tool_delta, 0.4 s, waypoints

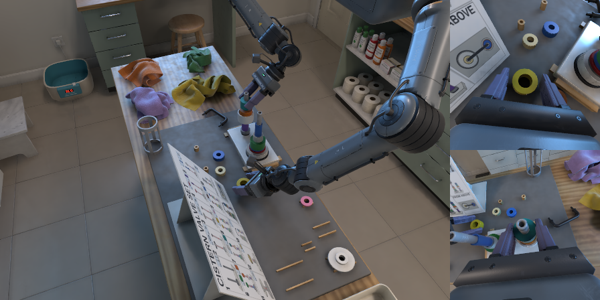R 56 735 919, -69 68 -25, -34 0 94, 41. L 40 883 674, -56 68 47, 64 0 77, 62. Base. Camera 1697, -2 73 68, 100 2 0

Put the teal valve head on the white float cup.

R500500500500500500512 L501500500500500500477 B500500500
